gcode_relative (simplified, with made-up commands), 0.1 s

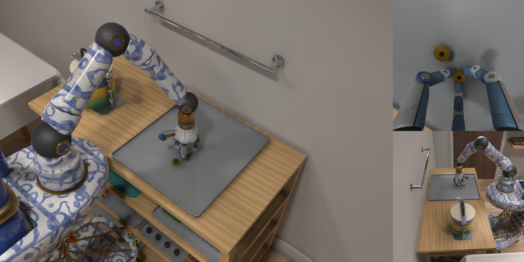R 461 -184 20, 0 -1 -100, 86 51 0, 23, tips 0 -18 147, 18 10 147, -18 10 147. Base. Camera -299 -773 1121, 57 41 -71, 63 -78 5

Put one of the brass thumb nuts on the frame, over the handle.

G91 G1 X0.0 Y0.0 Z0.8 A0.0 B0.0 C0.0 S7.0
